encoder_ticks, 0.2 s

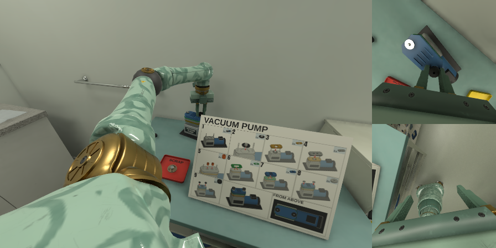R joints 119 39 -105 112 -107 100 -141, 448 -158 1022, 0 0 -100, 0 -100 0, 110. L joints -49 106 49 60 135 -103 -93, 443 649 993, 0 0 -100, 96 -30 0, 24. Torso joints 297. Base. Head 67 33. Camera 117 81 1353, 33 77 -55, 92 -39 0
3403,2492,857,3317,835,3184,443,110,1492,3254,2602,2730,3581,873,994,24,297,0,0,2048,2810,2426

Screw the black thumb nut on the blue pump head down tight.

3403,2491,857,3317,835,3184,444,110,1490,3250,2608,2731,3572,874,936,14,297,0,0,2048,2810,2426
